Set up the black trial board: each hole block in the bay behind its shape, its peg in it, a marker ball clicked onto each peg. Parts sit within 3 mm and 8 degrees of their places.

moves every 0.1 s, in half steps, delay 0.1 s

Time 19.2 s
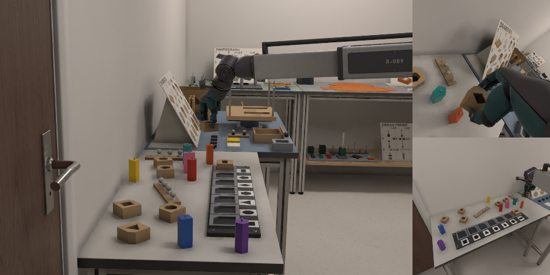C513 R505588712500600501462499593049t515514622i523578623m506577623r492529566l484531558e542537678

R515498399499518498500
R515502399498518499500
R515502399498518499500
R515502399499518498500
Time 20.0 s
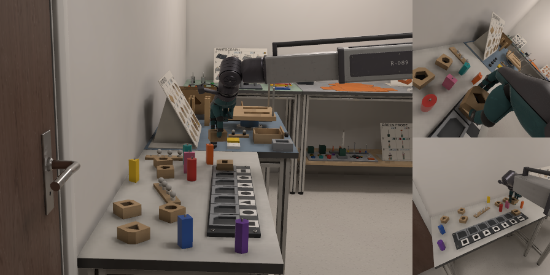C513 R513589666499600500490499600049t515514622i523578623m506577623r492529565l483531556e544537637

R514540402499518498500
R513558404499516498500
R512572410498516499500
R511570432498512499500t500519496r500500498
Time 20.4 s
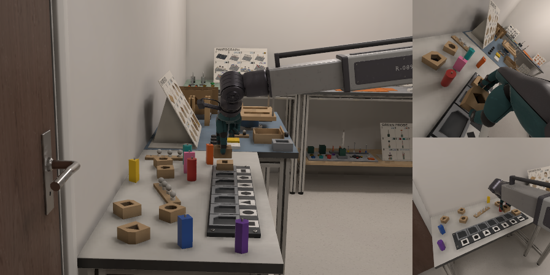C513 R516602646500600501503499600049t515514622i523578623m506577623r492529565l483531556e544546619

R506562456499508498500
R502544480
R501526496
R500514500
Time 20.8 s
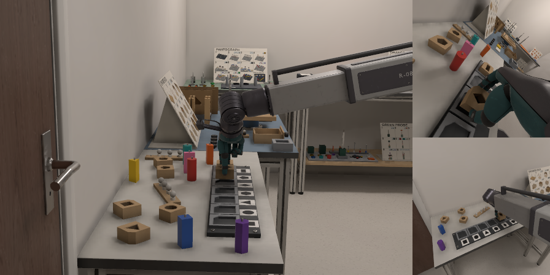C513 R517610642500600501505499600049t515514622i523577623m506578623r492529564l483531556e543555614

R498508501
R498502501498500501500
hold
hold
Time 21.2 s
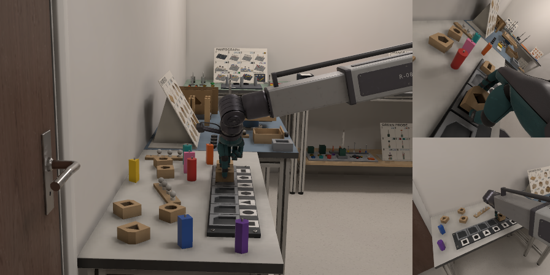C513 R517611642500600500505500600049t515514622i523577623m506578623r492529564l483531556e543556614

hold
R500504500501500504500
R502508499501500510500
R502510499500500513500
R502510499
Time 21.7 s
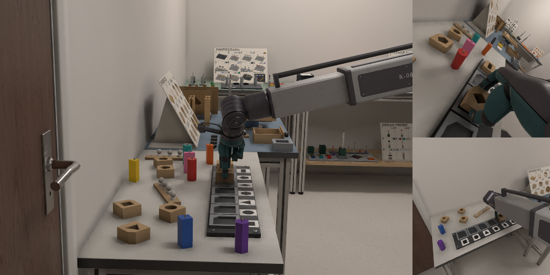C513 R517612642494600500505500600049t515514622i523577623m506578623r492529564l483531556e546557614

R501510502
R502506501
R502504501
R500504500500500494500
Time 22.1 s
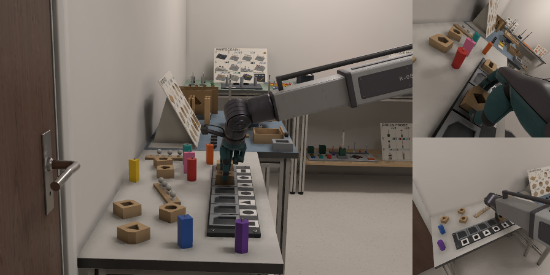C513 R517614642493600500505500600049t515514622i523577623m506578623r492529564l483531556e547558614

R496506499499500490500
R494508500499500490500
R494508502500500494500
hold
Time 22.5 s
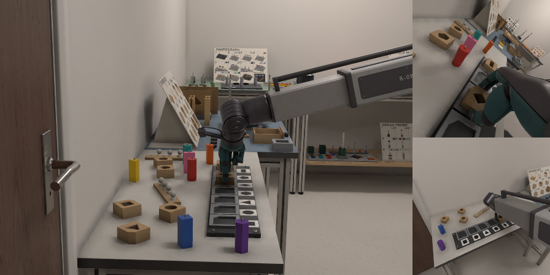C513 R517615642500600500505500600049t515514622i523577623m506577623r492529564l483531556e543559614

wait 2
Rt500512499i500494500m500494499r500500499
R498500501t500502500i500499500m500499500r500500499
Rt500499500i500501500m500501500r499500500
Rr499500500
R500500500t500499500i500501500m500501500r500500499
R500496500i500501500m500501500r501500500
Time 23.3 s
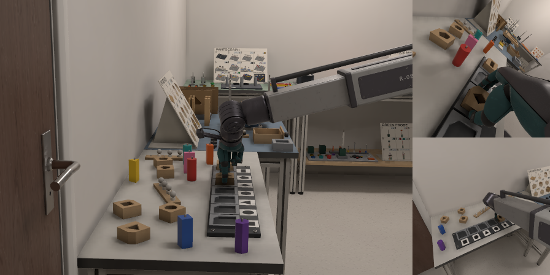C513 R517615642500600500505500600053t515512623i524579623m506580623r492529564l483531556e543559614

R498480501t500496500i500504500m500504500
R497460503500498500500t500498500i500503500r500500503l500500502
R490438507500490500500t500496500i500506500m500506500r499500503l500500506
R477428513500478500500t500495500i500507500m500507500r499502506l499500504
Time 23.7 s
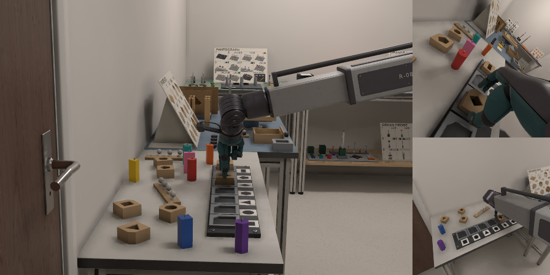C513 R516606643500600500502500600060t514509623i524583623m506584623r493528567l483531558e543552615

R460450525499456498500t501496500r499502506l499500506
R442478536500438500500r499501504l500499507
R431492542500428500500t501500500i500501500r499501507l500501509
R428498545501424502500r500501503l500500505
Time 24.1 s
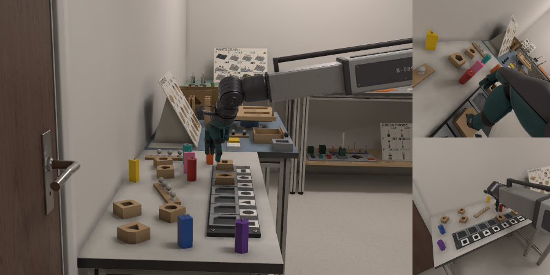C513 R502599651501600500454501589069t515505622i524589623m506589623r491531576l482531568e542546624

R429502547501424502500r500501503
R429502547501424502500l500501502
R428500545501424502500r500500501
R429500547499424502500
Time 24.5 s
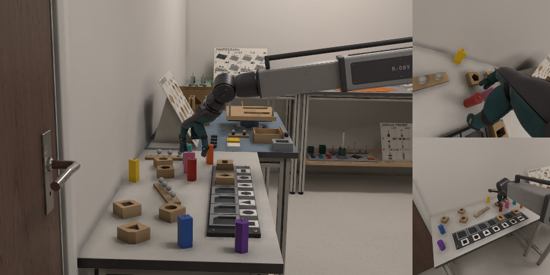C513 R487599660502600500413501549069t515505622i524589623m506589623r491531578l482532570e537546642

R429502547499424502500
R429502547499426502500
R438502542499436504500
R450502534499448502500
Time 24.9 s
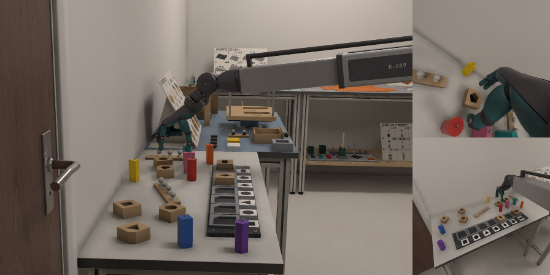C513 R473600669501600501400501500069t515505623i524589623m506589623r491531578l482532570e525546663

R468510520499466502500
R486520508499484502500
R496524501
R498522501
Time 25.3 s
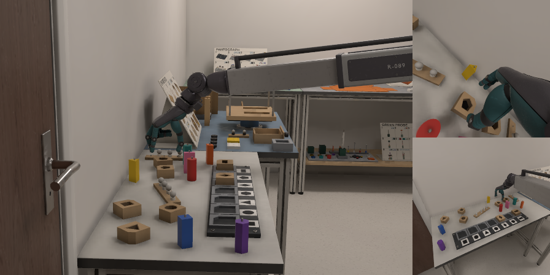C513 R470603671500600500401500488069t515505623i524589623m506589623r491531578l482532570e520550670

R500516500
R499508498
hold
R500500500
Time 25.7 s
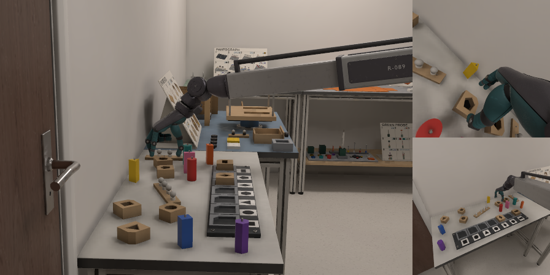C513 R470605671500600500401500488069t515505623i524589623m506589623r491531578l482532570e520552670

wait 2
R498518501499500498500
R498534501
R500544500
R500548500t500502500m500499500
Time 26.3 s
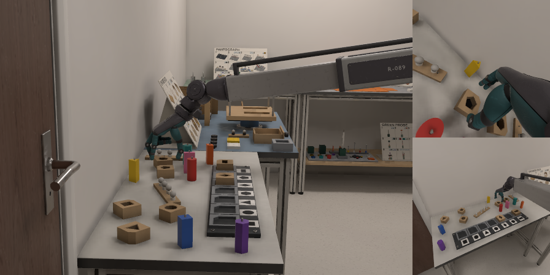C513 R470610671500600500401500488069t515505623i524589623m506589623r491531578l482532570e520557670

R500540500t500505499i500497500m500495499
R500526500
R500514500t500504500i500496500m500495500
R500506500i500495500m500495500
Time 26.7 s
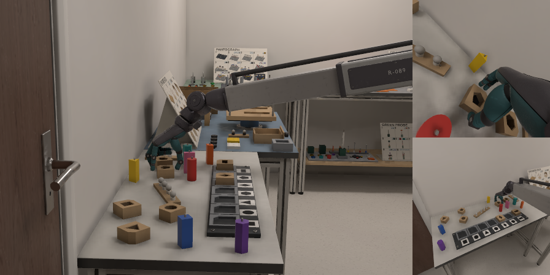C513 R470618671500600500401500488060t516510622i524586623m506584622r491531578l482532570e520563671

R500502500t499502500i500495500m500495500
Rt499502500i500495500m500495500
Rt500503500i500495500m500495500
Rt500503500i500495500
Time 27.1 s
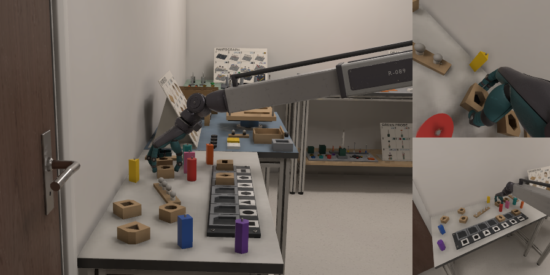C513 R470618671500600500401500488052t515512622i524580623m506579623r491531578l482532570e520563671

Rt500499500i500495500m500501500
Rt500504500i500499500m500499500
Rt501512499i500497500m500495499r500499497l501500499
Rt501519496i499493499m500491498r500499496l502499496
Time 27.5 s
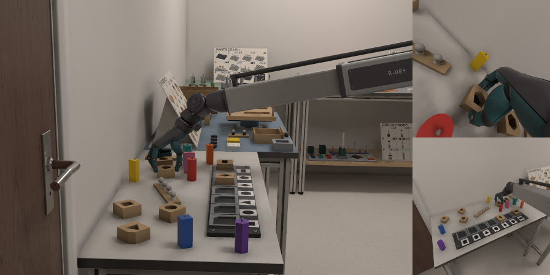C513 R470618671500600500401500488051t515513622i524578623m506578623r491531578l482532570e520563671

Rt501520496i499491499m500490498r500499496
Rt501519496i499489499m500489498r500499496l502499496
R499498498r500499496l502500496
R499482498r500499496l501499496
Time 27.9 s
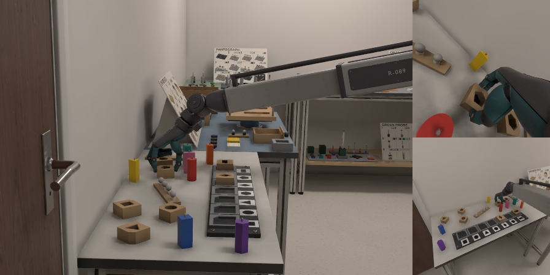C513 R470618671500600500401500488049t515514622i524578623m506578623r492530573l483530564e520563670

R500460500r500499496l501499496
R504428499r500499496l500500497
R511402496r500499496
R539400490500504500500r500499496l500501498
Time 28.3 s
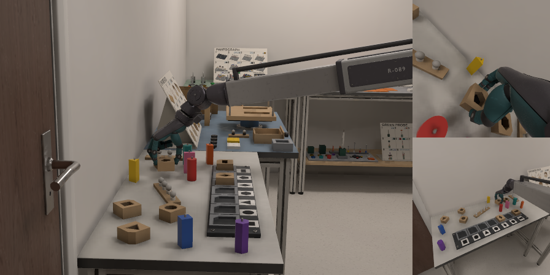C513 R470606671500600500401500488049t515514622i524578623m506578623r492529569l484530560e521550670

R571416485500508500500r500500496
R598448478500510500500
R616480475499512498500r500500497l500501499
R622506473499514498500
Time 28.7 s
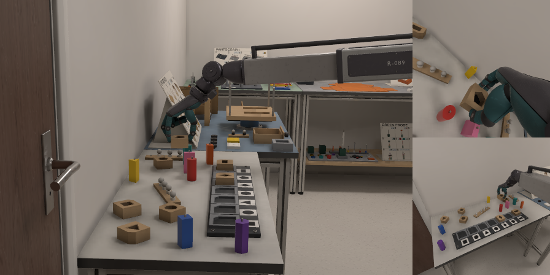C513 R487591667500600500400500494049t515514622i524578623m506578623r492528566l483531558e542539663

R621524471499514498500
R608542476499512498500r500501498
R587558482499508498500
R551564489499504498500
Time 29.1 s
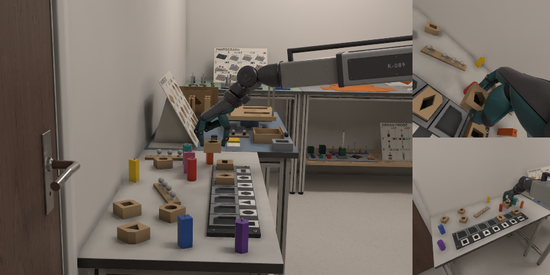C513 R514599661500600500400500505049t515514622i524578623m506578623r492529564l483531557e565546656

R522560495501502498500
R506544498
R502528499
R500514500
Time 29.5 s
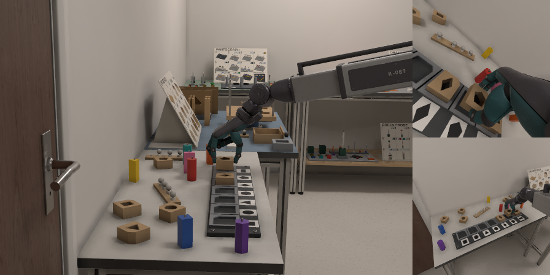C513 R517609661500600500400500505049t515514622i524578623m506578623r492529564l483531557e567553655

R500508500
hold
hold
hold
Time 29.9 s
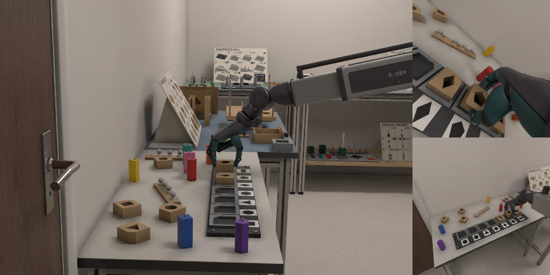C513 R517610661501600500400501505049t515514622i524578623m506578623r492529564l483531557e567554655

R498502501498500501500
R501508502494500500500
R501512502489498499500
R501512502490498501500
R498510501
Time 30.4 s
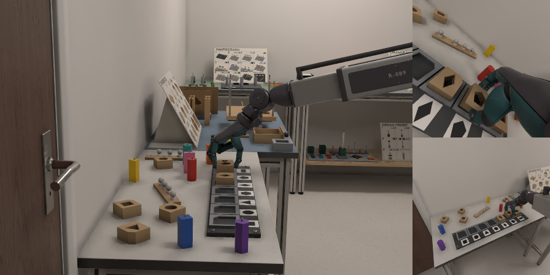C513 R517612661501600495400501505049t515514622i524578623m506578623r492529564l483531557e567556658

R498510501498500501500
R499508502
R499504504
R501504502504500499500
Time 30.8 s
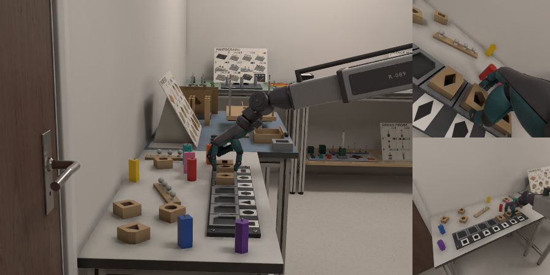C513 R517614661500600493400500504049t515514622i524578623m506578623r492529564l483531557e567558659

R499506498508500500500
R498506494510500499500
R498508494508500500500
hold
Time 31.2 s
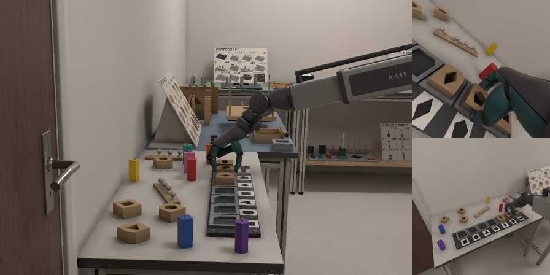C513 R517615661500600499400500504049t515514622i524578623m506578623r492529564l483531557e567559656

R500502500502500499500
hold
hold
Rt500510499i500494500m500494499
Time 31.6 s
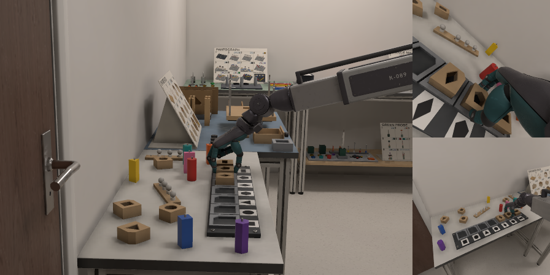C513 R517615661500600501400500504052t515513622i524580623m506580623r492529564l483531557e567559655

Rt500501500i500499500m500499500r500500499
R500500500t500499500i500501500m500501500r500500499
Rr499500500
Rt500499500i500501500m500501500r499500500
R498498499t500499500m500501500r500501500
R498480499t500495500i500504500m500504500r501500500
R497462497t500498500i500503500m500503500r500500503l500500502
R493454483500494500500t500496500i500505500m500505500l500500504
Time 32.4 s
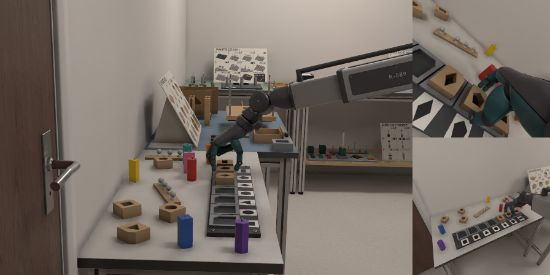C513 R517609660500600500400500504059t515509622i524583623m506583623r492529566l483531558e567555655

R483456465500488500500t500495500i500507500m500507500r499500503l500500507
R468474435500480500500t500496500r499500503l500499507
R454492405500472500500r500500503l500501508
R448500390500468500500r500501503l500501505
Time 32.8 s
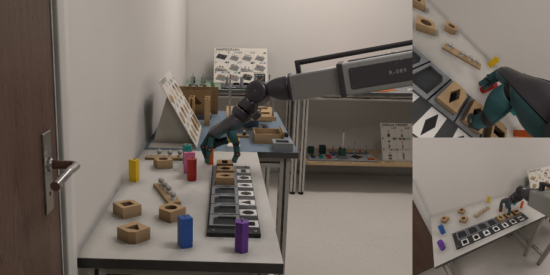C513 R511605647500600501401500490069t515505622i524590623m507590623r492529571l482531564e561550647

R447502387498466501500r500501503l500502504
R445502383498464499500r499501503
R445500383498464501500r499501503l500501502
R446500385498466501500r500501503
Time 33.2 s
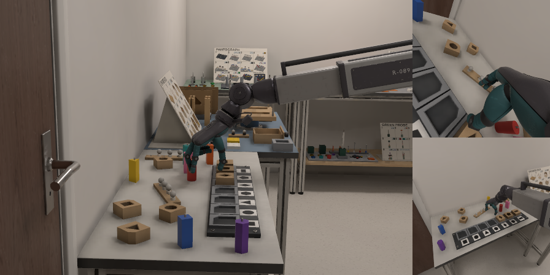C513 R498605618500600501408501461070t515505622i524590623m507590623r491531576l481532568e548550631

R444500385498466501500l501500501
R444502383498464501500l501500501
R445502383498464501500l501500502
R449502386498466501500
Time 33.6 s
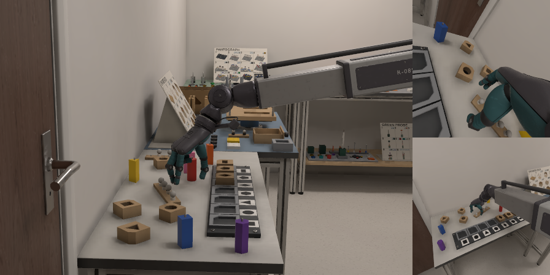C513 R486605593501600501421501438070t515505622i524590623m507590623r492531578l482532570e532551615

R451500396498470501500
R462500422498478501500l500500501
R477500453498486501500
R489500478498492501500
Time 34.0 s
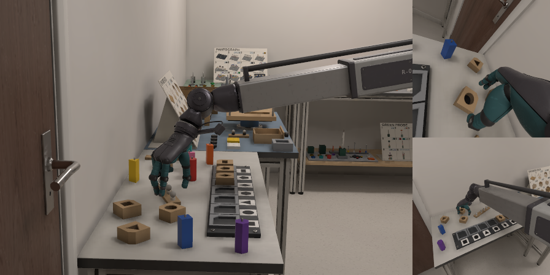C513 R480605578500600501431501427070t515505622i524590623m507590623r492531578l482532570e521551603

hold
R498502501498500501500
R499504502
hold
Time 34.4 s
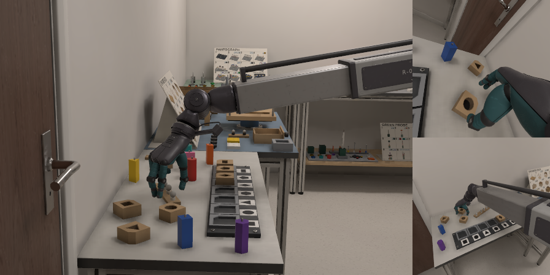C513 R479605578500600500432500427070t515505622i524590623m507590623r492531578l482532570e520552603

hold
hold
R501516502
R502534501
R502544501
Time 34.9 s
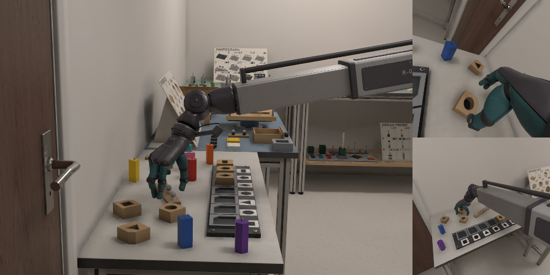C513 R480609578500600500432500427070t515505622i524590623m507590623r492531578l482532570e520555603

R501546502t500502500i500499500m500499500
R500538500t500505500i500496501m500495500
R500528500i500495500
R498514501i500495500m500495500
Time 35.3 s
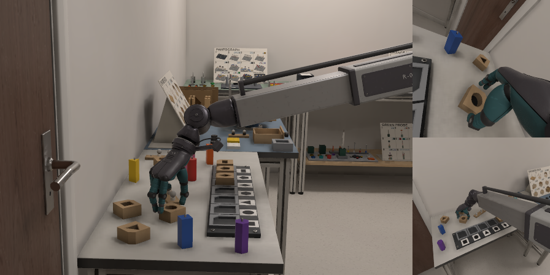C513 R480617578500600500432500427064t515508622i524587623m506587623r492531578l482532570e520562603

R499506502t500502500m500495500
R501502502t500502500i500496500m500495500
Rt500502500i500495500m500494500
Rt500503500i500495500m500494500
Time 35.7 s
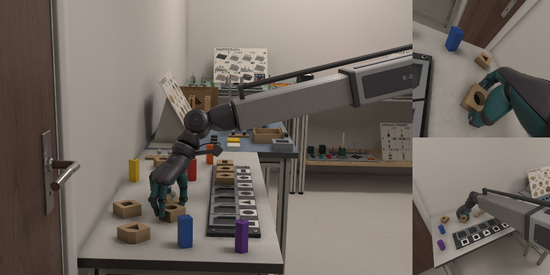C513 R480618578500600500432500427054t515511622i524581623m506580623r492531578l482532570e520563603

Rt500504500i500496500m500494500
Rt500499500i500495500m500499500
Ri500498500
Rt500508499i499498500m500495499r500500499l500500499
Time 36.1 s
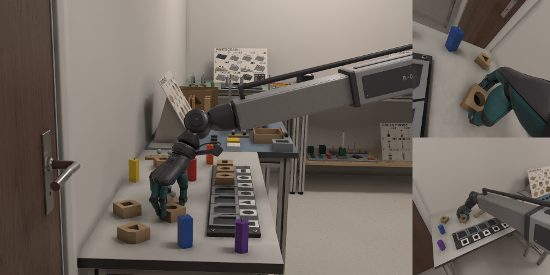C513 R480618578500600500432500427052t515510623i524577623m506578624r492531578l482532570e520563603

Rt501517498i499495500m500491498r500499496l501499497
Rt501522496i499492499m500489497l502499496
Rt501520496i499491499r500499496l502499496
R500496500t501521496i499490499m499487497r500499496l502500496
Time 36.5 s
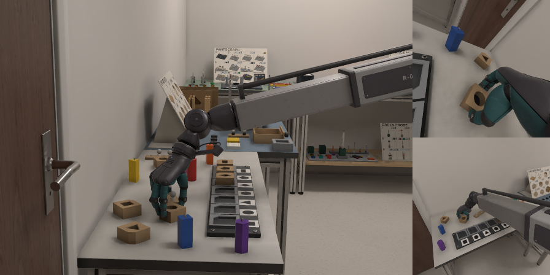C513 R480618578500600500432500427049t516513622i523577623m507577623r492530574l483531566e520563603

R502480501500502500500r500499496l501499496
R511462503500508500500r500499496l501499496
R533454507500524500500r500499496l501499496
R559456509500544500500m500488497r500499496
